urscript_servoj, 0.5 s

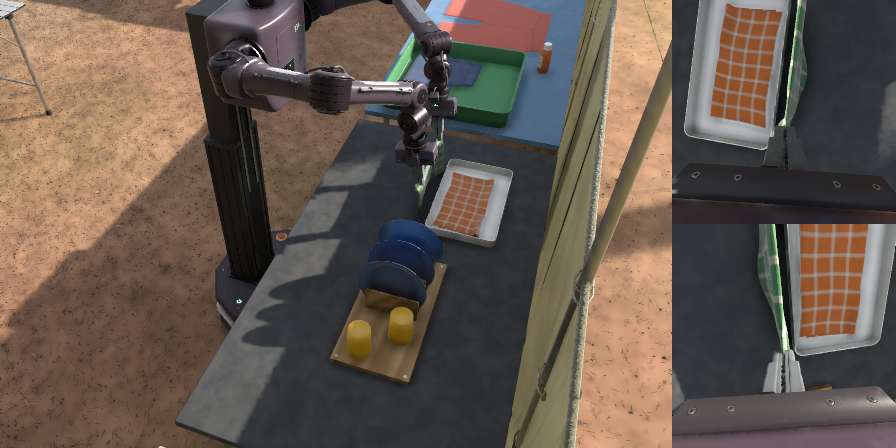R joints 100 13 -118 84 -62 3 70, 542 -43 146, 16 1 -99, 99 2 16, 2. L joints 90 52 -106 97 -54 3 48, 537 187 146, 18 -30 -94, -98 -7 -16, 3. Torso joints 780. Base. Camera 847 -1378 1267, -29 66 -69, 93 37 -2
servoj([1.7377, 0.2268, -2.0563, 1.4677, -1.0819, 0.0549, 1.2297]) # right
rq_move(250) # right
servoj([1.5654, 0.9014, -1.8478, 1.6847, -0.9477, 0.0522, 0.8300]) # left
rq_move(248) # left
set_torso([0.780])
set_base([0.000, 0.000, 0.0000])

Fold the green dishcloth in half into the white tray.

servoj([1.7378, 0.2279, -2.0589, 1.4656, -1.0811, 0.0505, 1.2263]) # right
rq_move(255) # right
servoj([1.5643, 0.8973, -1.8456, 1.6816, -0.9443, 0.0480, 0.8291]) # left
rq_move(242) # left
